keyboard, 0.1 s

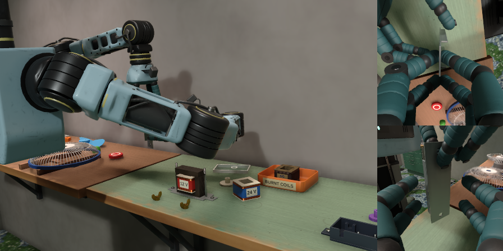R -110 201 1069, -100 0 7, 7 0 100, 53, tips 19 -34 131, 19 34 131, -19 34 131, -19 -34 131. L -135 152 1087, 0 100 0, -87 0 -50, 0, tips 19 6 131, 19 -6 131, -19 -4 130, -19 6 130. Base. Camera 367, -1 18 98, 100 6 0

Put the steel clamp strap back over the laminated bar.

R> a3 x1 L> d2 e6
